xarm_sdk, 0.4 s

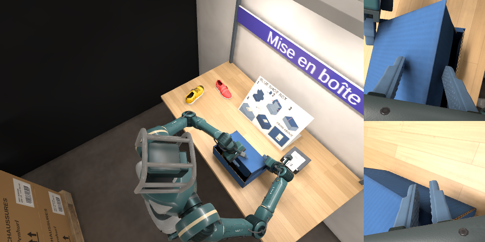R 602 -89 103, 23 69 -69, 51 -69 -52, 16. L 434 -49 195, 31 -45 -84, -95 -7 -31, 53. Base. Camera 27 -309 1352, 19 49 -85, 86 -50 -10
right.set_servo_cartesian([601.7, -88.8, 103.0, -142.9, -30.6, 15.5])
right.set_gripper_position(122)
left.set_servo_cartesian([433.9, -48.8, 195.4, -159.6, -26.7, -95.3])
left.set_gripper_position(409)
base.move(0.0, 0.0, 0.0)

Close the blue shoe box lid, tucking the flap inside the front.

right.set_servo_cartesian([601.7, -88.7, 102.6, -142.8, -30.5, 15.6])
left.set_servo_cartesian([437.3, -48.4, 193.7, -155.2, -25.9, -97.2])
left.set_gripper_position(412)
